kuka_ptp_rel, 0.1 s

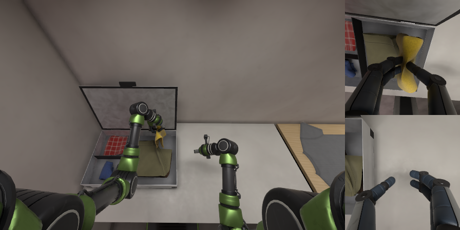R joints 8 -14 119 41 -95 76, 436 -189 213, 34 0 -94, 10 -99 4, 31, tips 0 -24 146, 12 24 147, -12 24 146. L joints -6 15 98 40 -102 109, 553 106 268, 3 0 -100, 2 -100 0, 3, tips 0 16 144, 12 -4 145, -12 -5 146. Torso joints 804. Base. Head 0 52. Camera 108 2 1003, 62 0 -79, 0 -100 0

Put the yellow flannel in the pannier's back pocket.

R: PTP_REL {A1 -0.05, A2 -0.07, A3 0.10, A4 -0.02, A5 0.03, A6 0.04}
R: GRIP(30.1)
L: PTP_REL {A1 0.04, A2 -0.07, A3 0.12, A4 0.03, A5 -0.04, A6 0.00}
L: GRIP(0.0)
SET_base({forward -0.3, left 26.9, turn_left -0.02})
